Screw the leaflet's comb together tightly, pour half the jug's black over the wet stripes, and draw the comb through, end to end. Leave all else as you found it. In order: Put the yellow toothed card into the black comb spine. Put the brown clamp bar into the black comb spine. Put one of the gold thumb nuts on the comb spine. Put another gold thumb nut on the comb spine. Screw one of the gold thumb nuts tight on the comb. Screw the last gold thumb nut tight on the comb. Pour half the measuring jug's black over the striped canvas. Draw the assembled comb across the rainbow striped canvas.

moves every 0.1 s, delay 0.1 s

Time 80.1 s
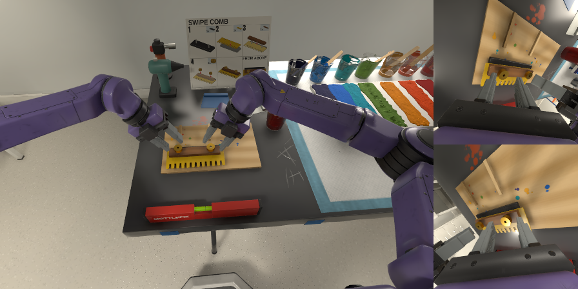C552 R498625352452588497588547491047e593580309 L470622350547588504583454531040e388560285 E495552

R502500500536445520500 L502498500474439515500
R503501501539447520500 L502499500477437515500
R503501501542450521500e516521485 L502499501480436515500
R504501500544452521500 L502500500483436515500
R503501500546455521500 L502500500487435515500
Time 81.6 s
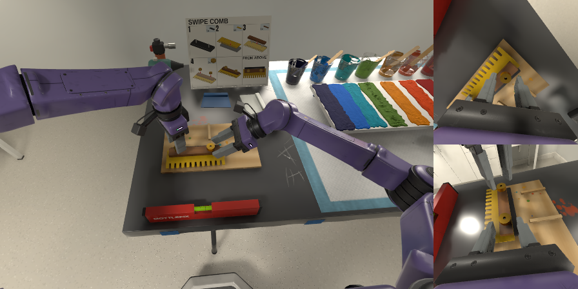C552 R498630352418557494492500600047e604596298 L471624350500600500441500581040e411544296 E495552

L500500500
hold
hold
R500499500
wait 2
R500499500500500500460 L500505500
R500500500500500500460 L500509500
R500500500500500500460 L500513500
R500500500500500500490 L500513500
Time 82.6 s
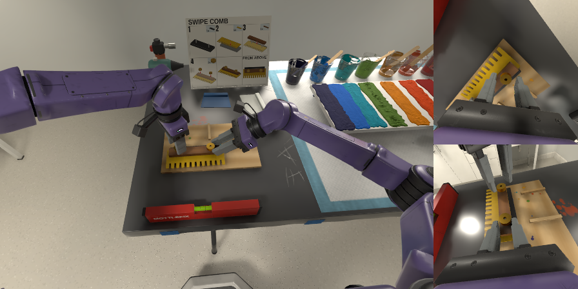C552 R498630352418557494492500600027e604596298 L471626350500600500442500581040e412545296 E495552

R500500500500500500490 L500510500
R500500500500500500490
hold
hold
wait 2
L500500500499502500460
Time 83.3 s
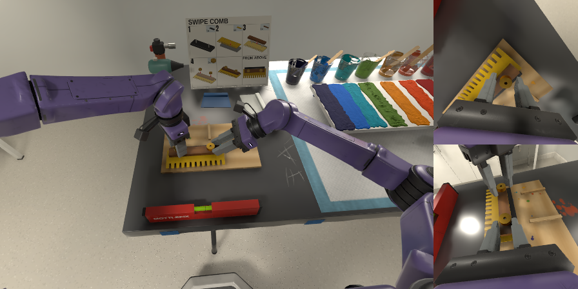C552 R498630352418557494492500600027e604596298 L471629350500600500442500581040e412546297 E495552

L500500500499507501500
L500500499500527501500
L500500499500548500500
L500500500500565500500
L500500500500571500500
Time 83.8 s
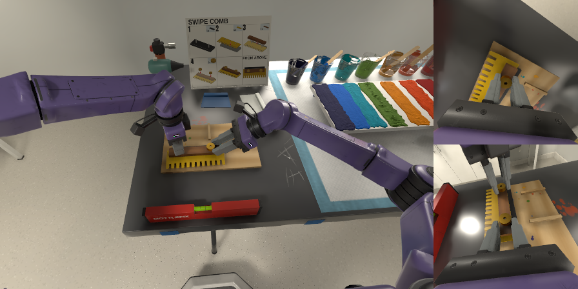C552 R499630352418557493492500600027e604596298 L471629350500600500473500596024e412546297 E495552

L500500500500573500500
L500500500500573500500
L500500500500573500500
L500500500500573500500
L500500500500574500500
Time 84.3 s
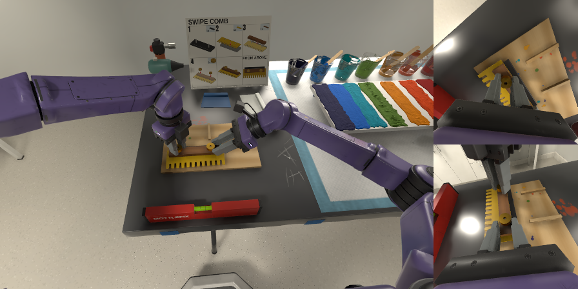C552 R498630352418557493492500600027e604596298 L471629350500600500571500571023e412547297 E495552

L500500499500574500500
L500500499500574500500
L500500499500573500500
L500500500500573500500
L500500500500573500500
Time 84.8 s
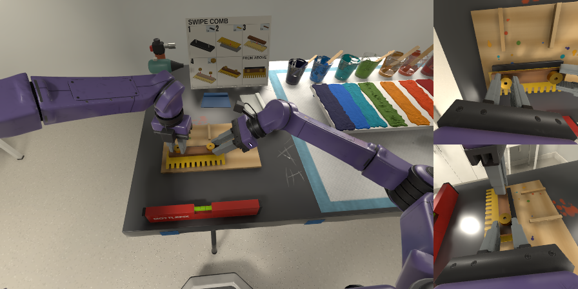C552 R498630352418557493492500600027e604596298 L471629350500600500596500471023e412547297 E495552

L500500500500574500500
L500500500500574500500
L500500500500574500500
L499500500500573500500
L499500500500573500500
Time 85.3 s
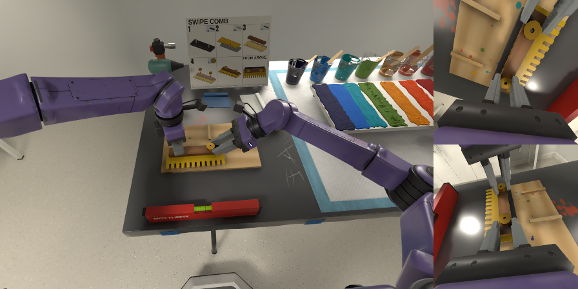C552 R498630352418557493492500600027e604596298 L471629350500600500520500402023e411547297 E495552

L499500500500573500500
L499500500500573500500
L500500500500573500500
L500500500500574500500
L500500500500574500500
